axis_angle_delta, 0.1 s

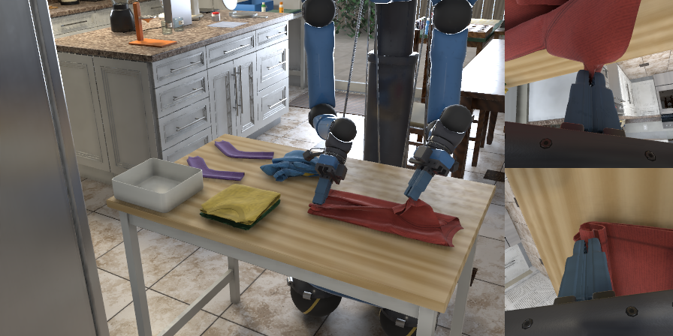R 596 -5 815, 71 -5 -71, -71 5 -71, 2. L 608 247 896, 64 -28 -71, 57 79 21, 4. Base. Camera 1814 457 1505, -80 -44 -41, -47 88 -3

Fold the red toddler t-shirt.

right position: 0.5 -0.1 0.2; rotation: 0.47 -0.88 -0.12 0.1; gripper: 0.3
left position: 2.2 -0.1 0.6; rotation: -0.05 -0.89 0.46 0.1; gripper: 0.6
